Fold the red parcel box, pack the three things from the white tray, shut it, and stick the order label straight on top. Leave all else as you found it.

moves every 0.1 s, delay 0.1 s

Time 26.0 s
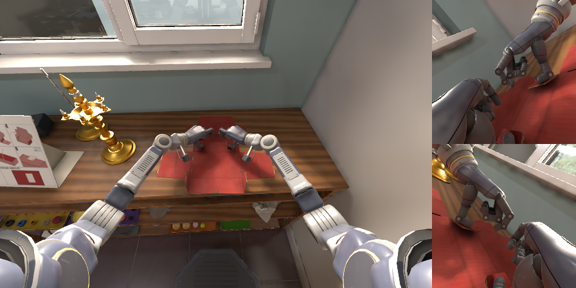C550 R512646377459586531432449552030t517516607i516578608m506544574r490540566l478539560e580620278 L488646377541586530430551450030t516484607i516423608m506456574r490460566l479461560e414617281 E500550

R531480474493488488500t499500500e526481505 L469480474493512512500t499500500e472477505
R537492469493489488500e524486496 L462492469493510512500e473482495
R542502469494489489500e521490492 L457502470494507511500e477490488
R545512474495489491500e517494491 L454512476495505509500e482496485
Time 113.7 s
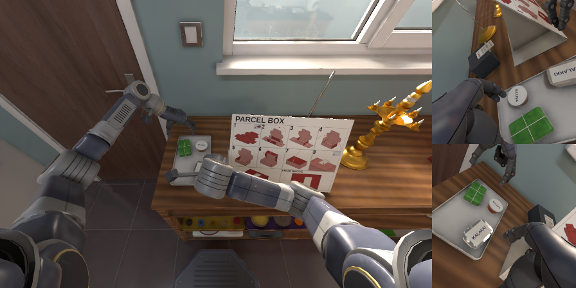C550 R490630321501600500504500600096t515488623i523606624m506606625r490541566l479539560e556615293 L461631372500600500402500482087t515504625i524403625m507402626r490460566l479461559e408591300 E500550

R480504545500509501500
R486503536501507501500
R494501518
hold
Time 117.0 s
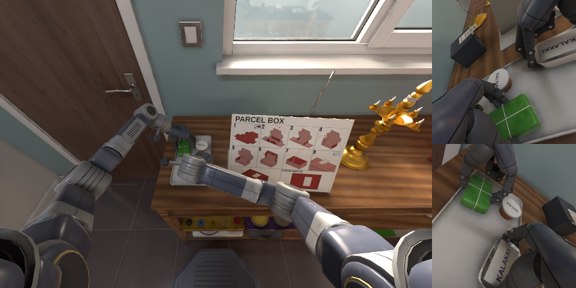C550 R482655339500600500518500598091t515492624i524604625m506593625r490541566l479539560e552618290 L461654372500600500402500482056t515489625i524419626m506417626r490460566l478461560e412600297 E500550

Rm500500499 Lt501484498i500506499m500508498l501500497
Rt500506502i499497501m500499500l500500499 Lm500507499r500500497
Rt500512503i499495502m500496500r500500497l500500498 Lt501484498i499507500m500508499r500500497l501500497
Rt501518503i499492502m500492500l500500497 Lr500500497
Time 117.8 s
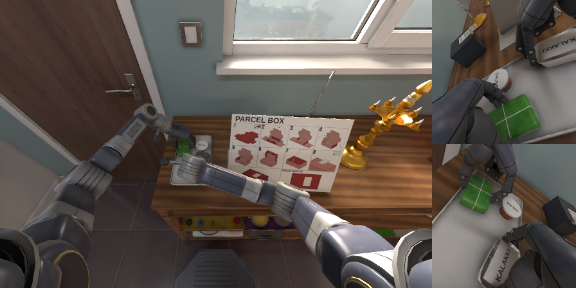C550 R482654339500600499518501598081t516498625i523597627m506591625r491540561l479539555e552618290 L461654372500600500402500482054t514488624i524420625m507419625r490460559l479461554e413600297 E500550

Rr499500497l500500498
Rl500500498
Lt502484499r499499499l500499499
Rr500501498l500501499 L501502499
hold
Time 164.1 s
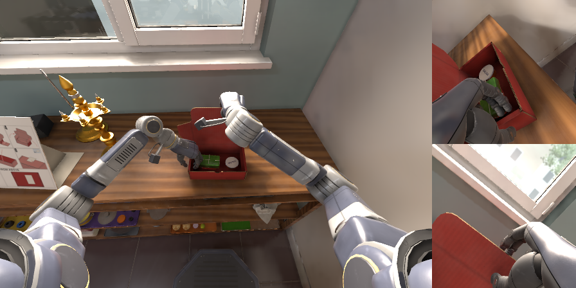C550 R508597366497585553494447585031t515523624i524570626m506570625r490540566l479539559e577606295 L472644339496600500400496498023t515472625i524434626m507434625r490460566l478461560e402607282 E500550

hold
R500500499 L500499499
hold
L501498499
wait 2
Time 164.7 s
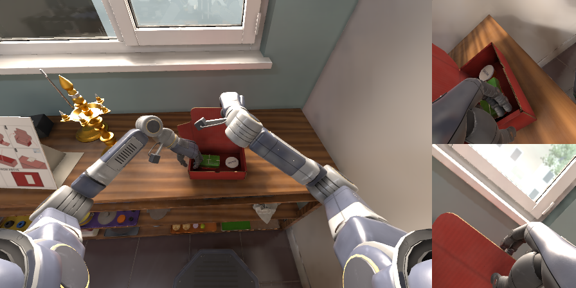C550 R508597366497585553494447585031t515523624i524570626m506570625r490540566l479539559e577606295 L472644339496600500400496498023t515472625i524434626m507434625r490460566l478461560e402607283 E500550

hold
Rt500505500i500494500m500495500 L500501499t500494500i500506500m500504501
L500502499
Ri500494500m500495500 Lt500494500i500507500m500505500
Rt500504500i500494500m500495500 Lt500494499i500507499m500506499
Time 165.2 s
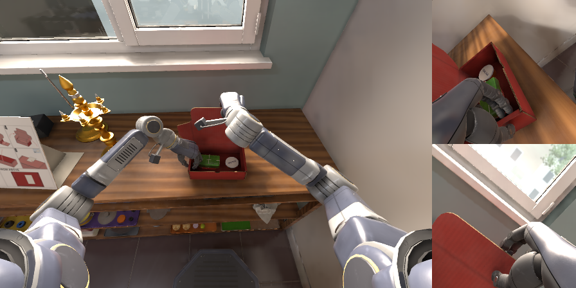C550 R508597366497585553494447585022t515528624i524565626m506566625r490540566l479539559e577606295 L472644339496600500400496498014t515467625i524440626m507438626r490460566l478461560e402607283 E500550

Ri500494500m500495500 L501500499t500499500i500507500m500506500
Rt500504500i500494500m500495500 Li500506500m500505500
Rt500504500i500493500m500495500 Li499500500m500505500
Rt500504500i500493499m500495500 Lt500496499i499504499m500501499
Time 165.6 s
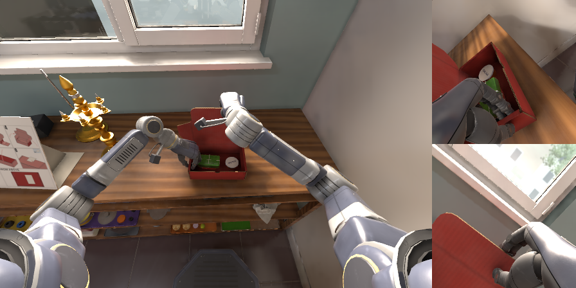C550 R508597366497585553494447585012t515532624i524558626m506559625r490540566l479539559e577606295 L473644339497600500400497498008t515467625i525445627m507444626r490460566l478461560e402608283 E500550

Rt500504500i499494499m500495500 Lt502481493i497510496m499507496r500500498l500500498
Rt500499500i499499499m500495500 Lt504467485i496517492m499513492r500500497l501500497
Rt500502500i499498500m500499500 Lt506459478i494522489m498518489r500500497
R501500499502500500500t501517495i498492497m499494497r500501498l500500499 Lt506461479r500500497l501499497
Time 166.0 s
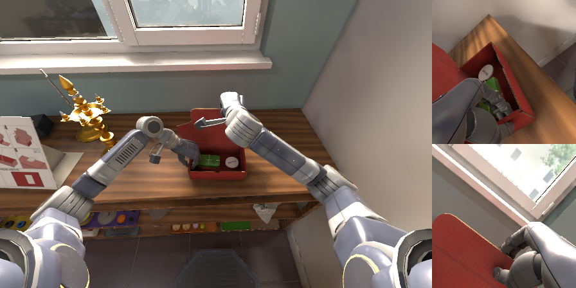C550 R508597366497585553494447585006t515533625i524554626m506553625r490540566l479539559e577606295 L473645339496600500400496498004t515464624i525446626m508446625r490460564l479461557e402608283 E500550

R501500496508500501500t503531487i496484493m499488492r500500497l501500497 Li494521490m497517490r500500497
R501501493515500502500t505539479i495479489m499485490r500500497 Lr500500497l501500498
R501501492519500502500t505537480r500500497l501501497 Lr500500497l500500498
R501501492520500502500t505537480i496481491m498486491r500500497e507521473 L500499499
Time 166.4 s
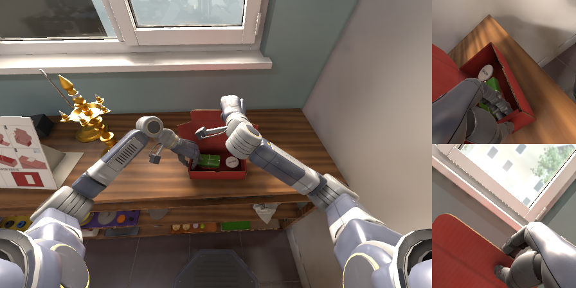C550 R508598365495576565495435576000t515537624i522551625m506550623r490540563l479539557e579610291 L473644339497600500400497498003t514464624i524446626m506445625r490460560l479461555e402608282 E500550

R501502492520500502500r500500497l500500498e507520472 Li494522489r500499497l500500498
R501503492520500501500r500500497l500500498e505520470
R502505491520500501500e503519469 Ll500499498
R501507490520500502500r500501497l500501498e503516470
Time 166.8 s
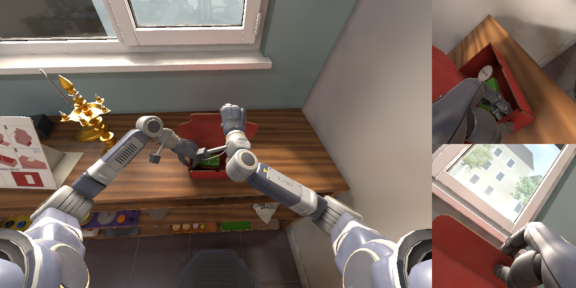C550 R508599362494552585496414551000t515537624i524551625m507550623r491540559l479540554e581621275 L473644339497600500400497498003t515464624i525446626m506445625r490459557l479460552e402607283 E500550

R501510491517500502500 Lr499499499l500499499
R501512493513500501500
R501515496509500500500r499501499l500501499
R501517498506500500500 Lt505462480r500498499l500499500
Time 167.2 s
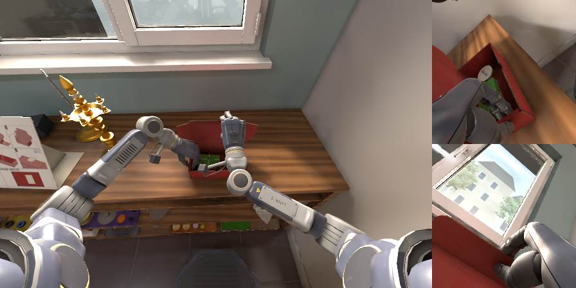C550 R507602359493533594497406533000t516539623i524551625m507551624r490541557l479541552e581625267 L473645339497600500400497498003t515464624i525446626m506445625r490458556l478459551e402608283 E500550

R501519500504500501500t504533482m497483490r499501499l500501499
R501519501503500501500
R501513501502500500500
hold
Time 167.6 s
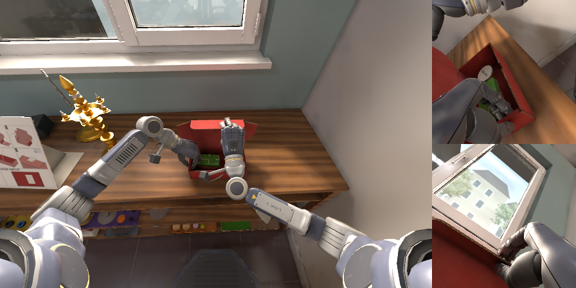C550 R507607358493527596498404527000t515539623i524551625m507551623r490542556l478542551e582625266 L473645339497600500400497498003t515464624i525446626m506445625r490457556l478458551e402608283 E500550

hold
hold
R501507501t502518493i497490496m499492496r500501500
R502509500t500501500i500499500m500499500r500500499
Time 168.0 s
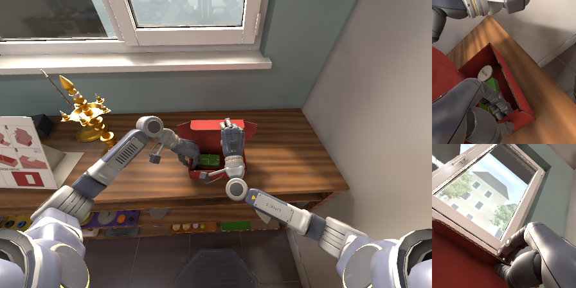C550 R507607358493526596498403526000t515539623i524551625m506551623r490542556l478542551e582625266 L473645339497600500400497498003t515464624i525446626m506445625r490457556l478458551e402608283 E500550

R502510500t500499500i500502500m500501500r500499500
R501509500t500498499i500502499m500502499r500499500
R501508499t500497499i500503499m500502499
R501508499t500492500i500510500m500507500r500500502l500499501
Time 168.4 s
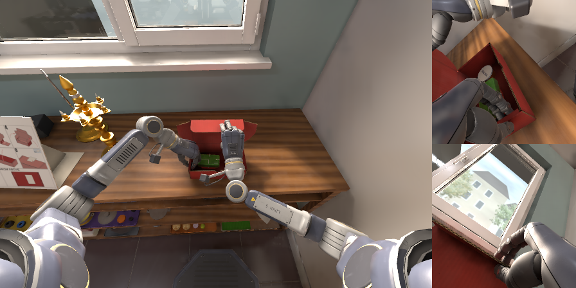C550 R507609357493526596498404526004t515537623i524556626m507556624r490541556l478542551e582625265 L473645339497600500400497498003t515464624i525446626m506445625r490457556l478458551e402608283 E500550

R501508499t500487501i500515499m500515500r500499503l501497503
R501507499t500490501i500514498m499515500r500499507l500499504
R501507498i498510498m499511500l500499503
R501507498m499505501
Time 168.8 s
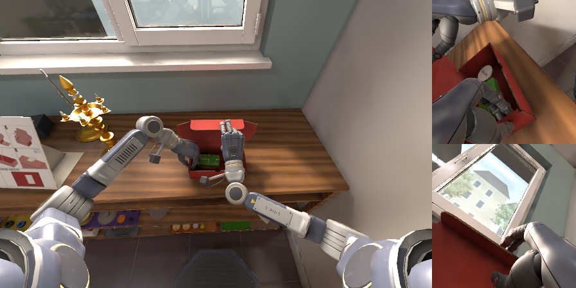C550 R507612356493527596498404527036t515524624i524576624m506576624r490540562l478540555e582626264 L472645339497600500400497498003t515464624i525446626m506445625r490457556l478458551e402608283 E500550

R501509499i498500500m499500501r500500502l501500502
R502513499i499496500m499497500r500500502
R502515500i500493500m500494500r500500502
R502515502i500492500m500492499r500500502l500500502
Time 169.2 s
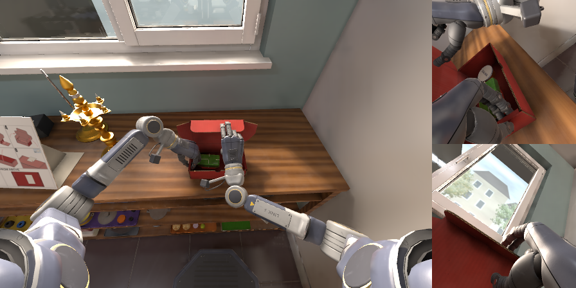C550 R507616356493526596498403526040t515524624i523578625m506579626r490540565l479540557e583626264 L473645339497600500400497498003t515464624i525446626m506445625r490457556l478458551e402608283 E500550

R502515504i500491500m500491499
R501515504i500491500m500489499 Li493523488m499516491
R501511503i500492500m500487498l500500501
R501503500i500494500m500490498
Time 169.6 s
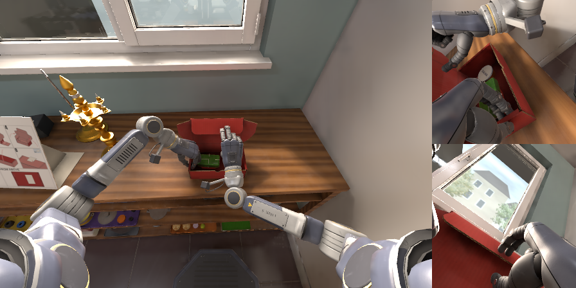C550 R507620357493526596498403526032t515524624i523569625m506574626r490540566l478540559e582626265 L473645339497600500400497498003t515464624i525446626m508446625r490457556l478458551e402608283 E500550

R501488490497501500500i500498500m500490498
R501473479496501500500i501502500l501499501
R501468471493500499500
R501471470491500499500i500503500m500499500
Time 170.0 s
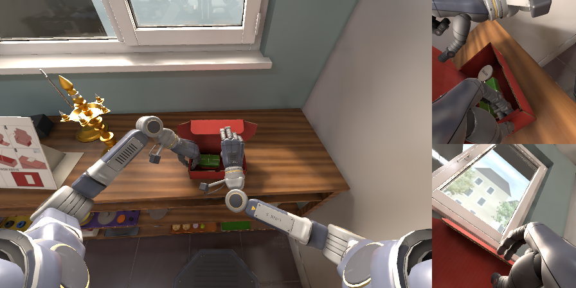C550 R507611348493533594497405532028t515524624i524569625m506565624r490540566l479539560e584626260 L472645339497600500400497498003t515464624i525446626m508446624r490457556l478458551e402608283 E500550

R501482480494500500500m500501500
Rm500504501
Rm500505501
hold
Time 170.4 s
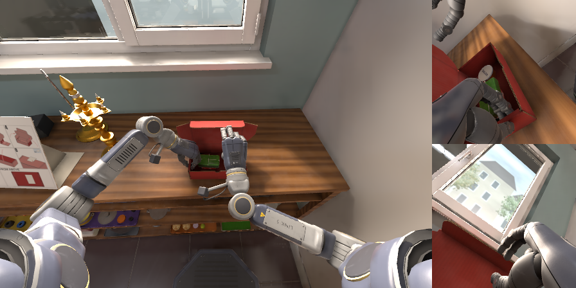C550 R508607344493538592497407538030t515524624i523570625m506568625r490540566l479539560e584627258 L472645339497600500400497498003t515464624i525446626m508446624r490457556l478458551e402608283 E500550

hold
hold
hold
R502499499
hold
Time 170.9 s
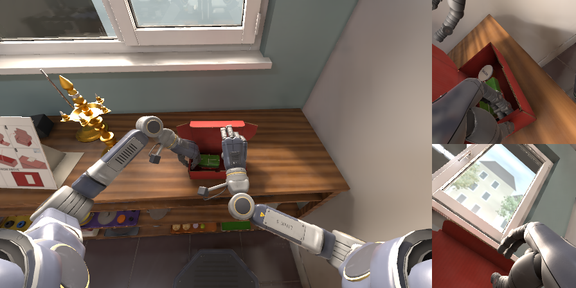C550 R508607344493538592497407537031t515524624i523570625m506570625r490540566l479539560e585626258 L472645339497600500400497498003t515464624i525446626m508446624r490457556l478458551e402608283 E500550

hold
R500500499
hold
Re496504493
Re490509482
Re486512475
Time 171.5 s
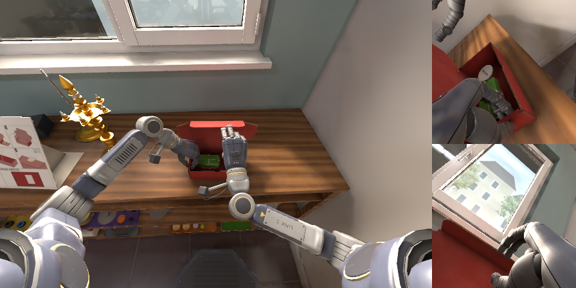C550 R508607344493538592498407537031t515524624i523570625m506570625r490540566l479539560e584627257 L472645339497600500400497498003t515464624i525446626m508446624r490457556l478458551e402608283 E500550

Re484511474
Re484509476
Re485508479
Re486507482
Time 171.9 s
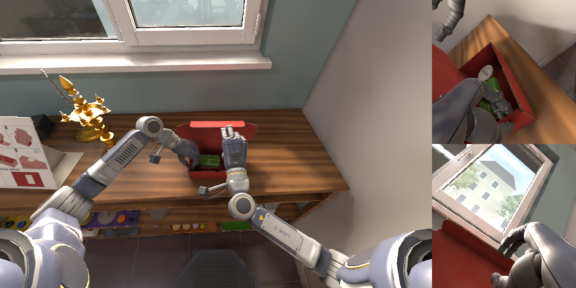C550 R508607344493538592497407538031t515524624i523570625m506570625r490540566l479539560e576633244 L473645339497600500400497498003t515464624i525446626m508446624r490457556l478458551e402608283 E500550

Re486505484
Re487504486
Re488503488
Re489503489
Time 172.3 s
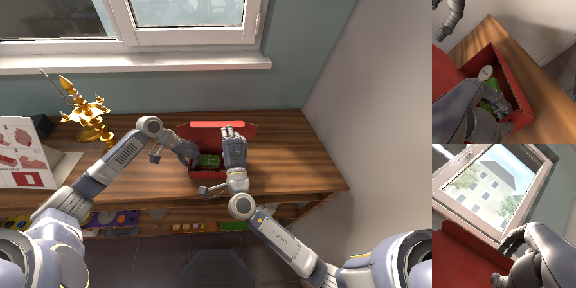C550 R508607344493538592497407537031t515524624i523570625m506570625r490540566l479539560e570634238 L473645339497600500400497498003t515464624i525446626m508446624r490457556l478458551e402608283 E500550

Re490502490
R506499499497499501500t500499500i500501500m500501500 Lt502477491i496513495m498509496
R518498501491496504500e507497491 Lt500498500i500501500m500501500
R525497501487493506500e511496490 Lt500501500i500499500m500499500
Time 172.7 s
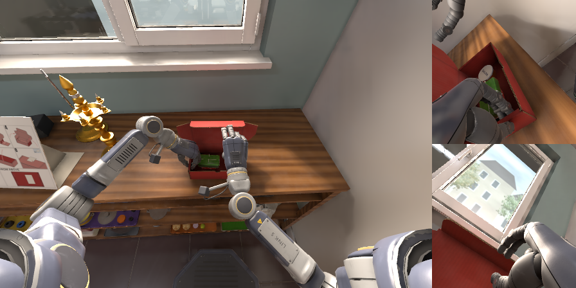C550 R510607344491541591498409541032t515524624i523571625m506570625r490540566l479539560e570634234 L473645339497600500400497498004t516465624i526446626m508445625r490457556l478458551e402608283 E500550

R526496501487493507500 Lt500502499i500498499m500498499
R525497501487493507500 L500496499500499500500t500503499i500496499m500496499
R524497501487493507500 L498483499499494498500t500505500i500490500m500493500r500501502l500501501
R523497501487493506500 L496471498498488495500t500512500i500484500m499486501r500502504l501502503
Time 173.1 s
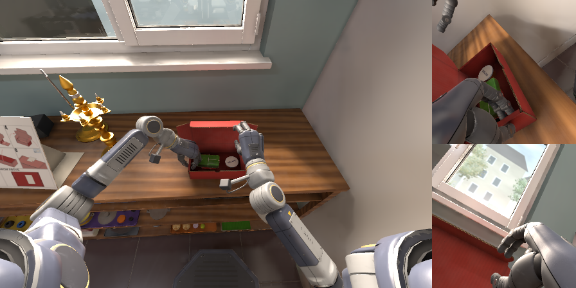C550 R521607345477557579502419559033t515523624i523571625m506571625r490540566l479539560e577632232 L472643339497600500400497496012t515469624i526442625m508442624r490457556l478458551e401607283 E500550

R524498501486493507500 L494473498496485494500t500508500i499488500r500503505l501503504
R525498501485493508500 L493481499494484494500m498493500r500501506l501501505
R526498502485493507500 L493486499492484494500i498499500m499498500
R526498503485492507500 L492489499492484494500r500500504l500500503e495502491
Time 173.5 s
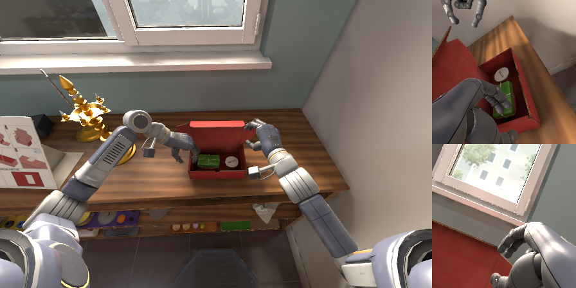C550 R530606345465568565503432573033t515523624i523571625m506571625r490540566l479539560e591625237 L470633339505600494403504476033t515477624i525429626m507429625r490460562l479461556e399608280 E500550

R524499506485493509500 L491491499493484494500e495502489
R522501508485494509500 L491491500493484494500l500500502e497504489
R519503512485494510500 L491491500492484493500r500500501e498505490
R517505516486495510500 L491492501492484493500
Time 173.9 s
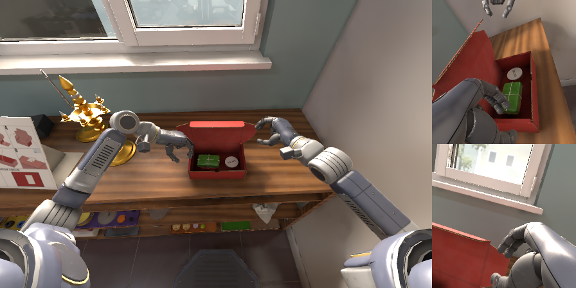C550 R541607348448575541501453588033t515523624i523571625m506571625r490540566l479539560e618594245 L466628339519597484414509449034t515478624i523429626m507429625r490460565l478461559e397610273 E500550

R515507517487497510500e517445521 L491492502494485494500
R514507517488498509500e506470518 L491493503495487494500
R513506518488498509500e497502515 L491493505495487493500
R512507519487498510500e491521516 L490492508494486492500
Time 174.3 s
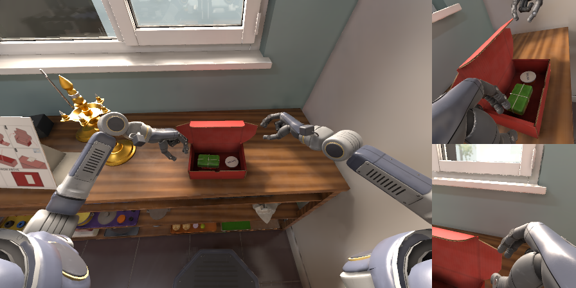C550 R547610355436573523502471596033t515523624i523571625m506571625r490540566l479539560e622580253 L463625340533592481429511431034t515478624i523429626m507429625r490460566l478461560e397612269 E500550

R509508520486497511500e490518521 L489491511495485492500
R503508522485497510500 L489491514495484491500
R494507520486498507500 L488492516496484490500
R483508513490499503500 L488492518496484490500
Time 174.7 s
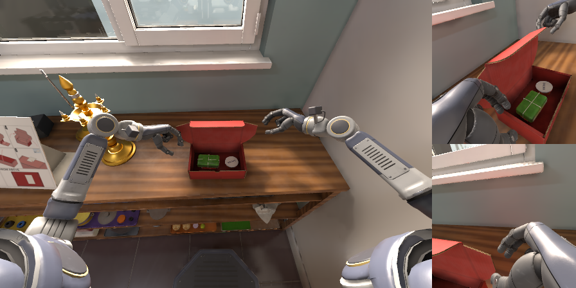C550 R550613364424565505500493600033t515523624i523571625m506571625r490540566l479539560e617585265 L459621346549585483449512415034t515478624i523429626m507429625r490460566l478461560e397614266 E500550

R476510506495500500500 L488491517496484490500
R475513501 L488491516497485490500
R480512499 L488491516497485490500
R490506498 L489491516496484491500
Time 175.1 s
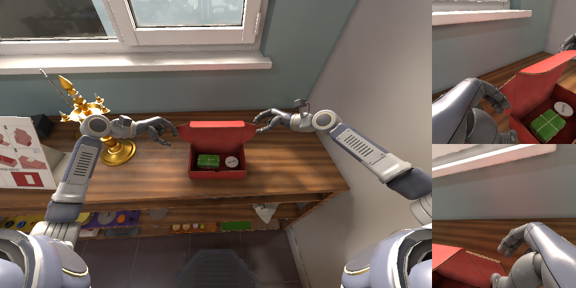C550 R540618367423564500500500600033t515523624i523571625m506571625r490540566l479539560e615585271 L455617354565576492472513405034t515478624i523429626m507429625r490460566l478461560e399616265 E500550

L491492518495484491500e500499501
L496493520494486491500
L504496519493489493500
L516503515493494497500
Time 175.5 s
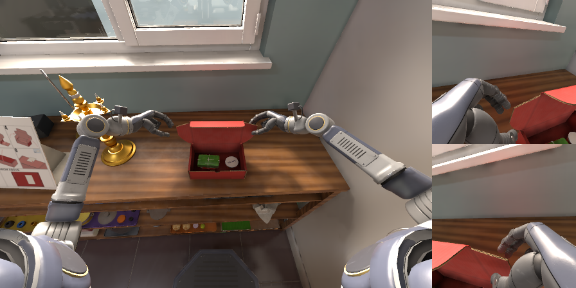C550 R539619367423564500500500600033t515523624i523571625m506571625r490540566l479539560e615585271 L452614363575567501494508400034t515478624i523429626m507429625r490460566l478461560e399616266 E500550

L524509509495498499500
L526513503498499500500
L521512499
L511506498
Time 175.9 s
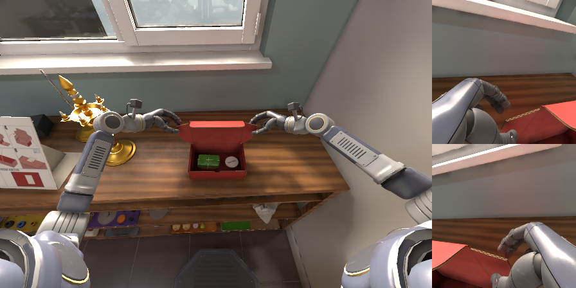C550 R539619367423564500500500600033t515523624i523571625m506571625r490540566l479539560e615585271 L461617367577564500500500400034t515478624i523429626m507429625r490460566l478461560e402616271 E500550

hold
hold
hold
hold
R499500499
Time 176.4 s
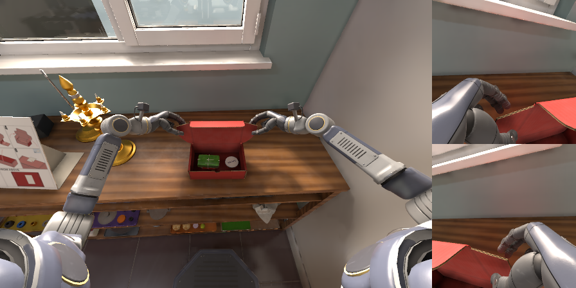C550 R539619367423564500500500600033t515523624i523571625m506571625r490540566l479539560e615585271 L464619367576564500500500400034t515478624i523429626m507429625r490460566l478461560e403617271 E500550

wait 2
Rt500502500i500499500m500498500 Lt500498500i500503500m500502500
Rt500504500i500496500m500495500 Lt500496500i500506500m500505500
Rt500504500m500495500
Rt500504500i500496500m500495500 Lt500496500i500506500m500505500
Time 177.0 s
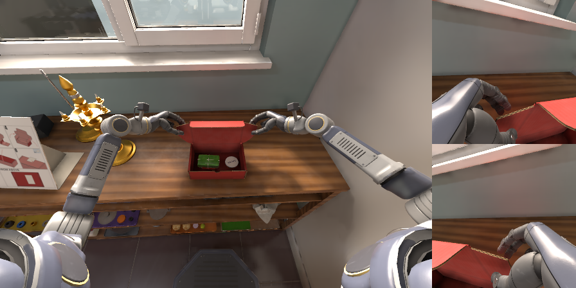C550 R538620367423564500500500600027t515526624i523569625m506567625r490540566l479539560e615585271 L464619367576564500500500400027t515475624i523433626m507432625r490460566l478461560e403617271 E500550

Rt500503500i500496500m500495500 Li500506500m500505500
Rt500503500i500496500m500495500 Lt500497500i500506500m500505500
Rt500503500i500496500m500495500 Lt499497500i500506500m500505500
Rt500504500i500496500m500495500 Lt499496500i500506500m500505500
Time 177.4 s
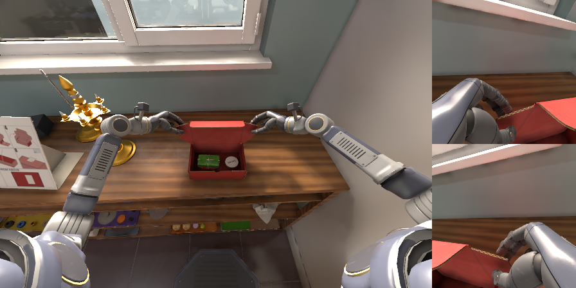C550 R538620367423564500500500600018t515530624i523564625m506561625r490540566l479539560e615585271 L464619367576564500500500400017t516472624i523440626m507438625r490460566l478461560e403617271 E500550

Ri500496500m500495500 Lt500496500i500506499m500505500
Rt500504500i500496500m500495500 Lt500496500i500507499m500505500
Rt500504500i500496500m500495500 Lt500496500m500505500
Rt500504500i500496500m500495500 Lt500496500m500505500
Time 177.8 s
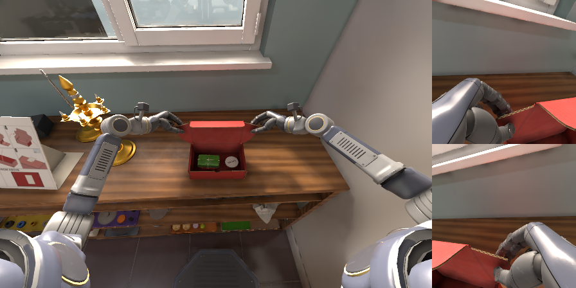C550 R538620367423564500500500600006t516535624i523558625m506554626r490540566l479539560e615585271 L464619367576564500500500400004t515466624i524449625m507446625r490460566l478461560e403617271 E500550

Rt499504500i500496500 Lt500496500i500499500m500504500
Rt499502500i500495500m500499499 Lt500497499i499501499m499502499
Rt500499500i500495500m500500499 Lt502482493i497509496m499508495r500500498l501500498
Rt500505498i500499499m500496498 Lt504469485i496517493m498514491r500500497
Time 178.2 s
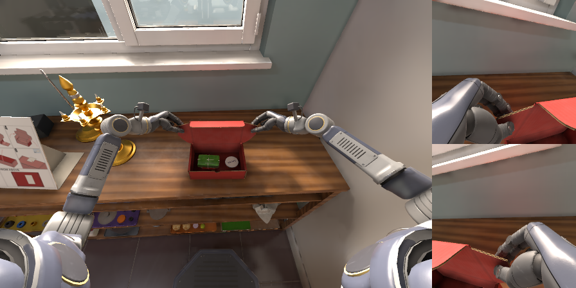C550 R538619367423564500500500600001t515536625i524553625m506553626r490540566l479539560e615585271 L464619367576565500500500400000t515464624i523449625m506448625r490460566l478461560e403617271 E500550

Rt502520492i498493496m499489495r500501498l500500498 Lt505464481i495519491m498517489r500500497l501500497
Rt504534484i497487493m498483491r500500497l500500497 Lt505466481i497519490r500500497
Rt505538479i496484492m498481488r500500497l501500497 Lt505465481i496520490m497517490r500500497l501500498
Rt505536480r500500497l501501497 Li495519490r500500497l500500498
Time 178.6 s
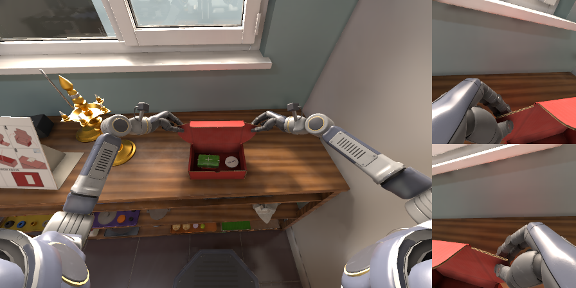C550 R538620367424564500500500600000t515539624i524551624m507551625r490540564l479539558e615585271 L464619367576564500500500400000t515462623i523450625m507450624r490460562l479461556e404617271 E500550

Rt505536480m498480488r500500497 Lr500500497l500500498
Rr500500497l500500498
Rr500500497l500500498 Lm498517489r500499497l500499498
R500499499
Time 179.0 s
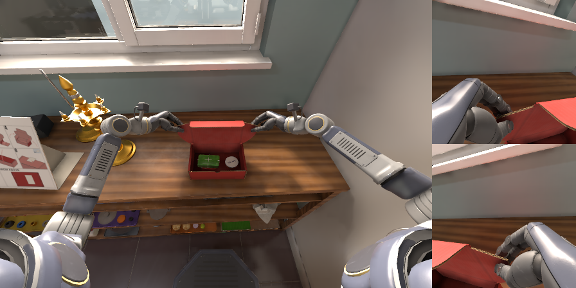C550 R538620367424564500500500600000t515539624i525551624m506551625r490540560l479540554e615585271 L464619367576564500500500400000t515462623i523451625m506450625r490460559l479460553e403617271 E500550

Rr500501497l500501498
Lr500499499l500499499
hold
R500499499499507500500r500501499l500501499e505484501 L500500498500494500500
R500500498499514500500 L500500497500487500500r499499499l500499499e502507490
R501500497500515499500e507460505 L500500496500486500500
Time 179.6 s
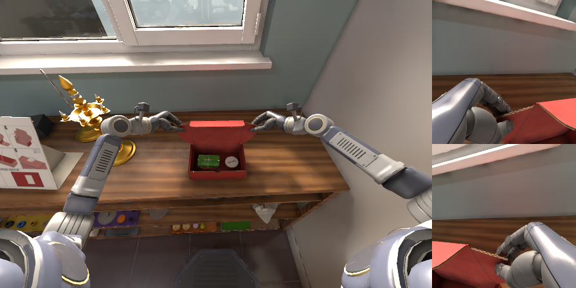C550 R538619367424565506508500600000t515539624i524551624m506551626r490541557l478541552e617578271 L464619367576564505507500400000t515462623i523451625m506450625r490458557l478459552e404619268 E500550

R500500496500513500500m498480487r499501499l500501499 L500500497500487500500
R499500496500511501500 L500500498500488500500
R498500496499512501500e499528492 L501500498500487500500
R498500497500516500500e493553488 L501500496500484500500
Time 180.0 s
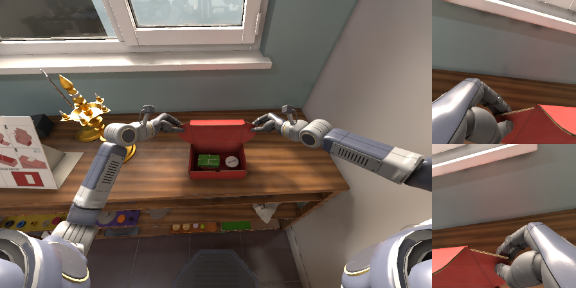C550 R539619367426565518524500597000t515540624i525551624m507551626r490542556l478542551e618570272 L464619367574564519524500403000t515462623i523451625m506450625r490458556l478458551e407622266 E500550

R498500497500518500500 L501500495500483500500
R498500496500519500500 L502500495500483500500
R498500495500519500500 L502500495500482500500
R498500495500519501500m497477485r500501500 L502500494499482500500e517508499
